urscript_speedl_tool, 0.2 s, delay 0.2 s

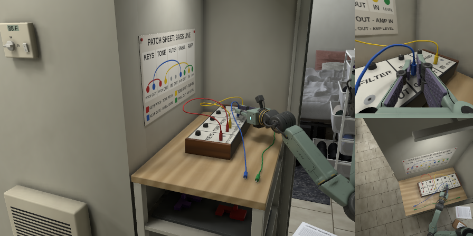R 262 395 1248, -45 8 89, 89 -2 45, 11. Base. Camera 484, -1 32 95, 100 3 0

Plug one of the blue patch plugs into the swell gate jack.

speedl(in_tool([-0.014, 0.000, 0.003, 0.01, -0.04, 0.00]), a=5)
rq_move(255)
set_base([0.000, 0.000, 0.00])
